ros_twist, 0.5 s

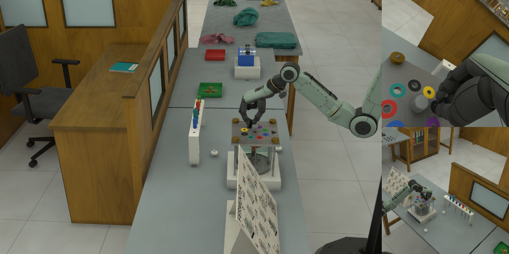R 476 -340 246, 7 -4 -100, 79 -61 8, 5, tips 20 44 148, 31 67 149, 7 69 150, -13 52 67. Base. Camera 1325 1107 1151, -32 -81 -49, -92 39 -3

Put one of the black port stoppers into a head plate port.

twist: {linear: {x: 0.001, y: 0.000, z: -0.017}, angular: {x: 0.00, y: 0.00, z: 0.00}}
gripper: {position: 0.000}
thumb: {thumb_x: 0.001, thumb_y: 0.002, thumb_z: -0.002}
index: {index_x: 0.000, index_y: 0.000, index_z: 0.000}
middle: {middle_x: 0.000, middle_y: 0.000, middle_z: 0.000}
ring: {ring_x: 0.000, ring_y: 0.000, ring_z: 0.000}
cmd_vel: {linear: {x: 0.000, y: 0.000}, angular: {z: 0.000}}
